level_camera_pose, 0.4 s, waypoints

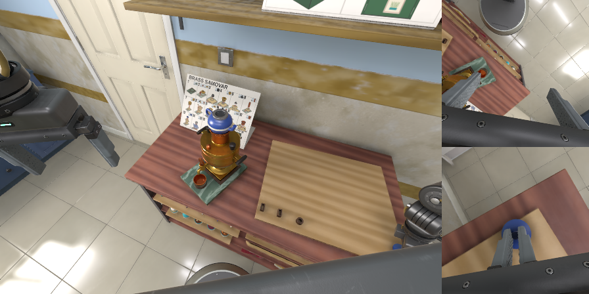R 643 696 115, 29 93 -24, -63 0 -78, 11. L -243 238 167, 0 100 0, -99 0 -13, 110. Camera 1540, 0 77 64, 100 0 0
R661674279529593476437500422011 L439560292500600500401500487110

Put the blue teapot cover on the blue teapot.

R632663299533593482454499411000
